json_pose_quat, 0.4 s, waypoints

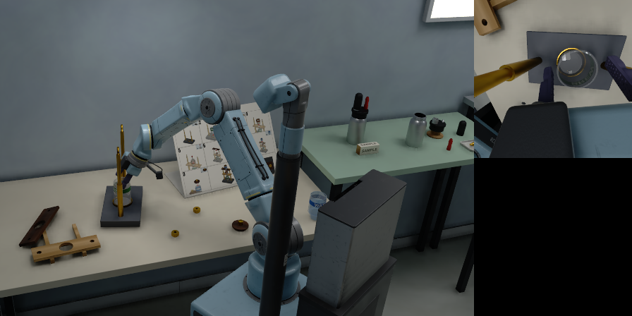R 665 39 125, 25 42 -87, 87 -50 1, 72. Base. Camera -628 1089 1159, 54 -69 -49, -76 -64 6
{"arm": {"position": [0.665, 0.039, 0.125], "rotation": [0.124, -0.836, -0.486, -0.222], "gripper": 0.072}, "base": [0.000, 0.000, 0.000]}

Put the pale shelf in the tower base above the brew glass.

{"arm": {"position": [0.635, 0.012, 0.161], "rotation": [0.123, -0.838, -0.486, -0.214], "gripper": 0.068}}
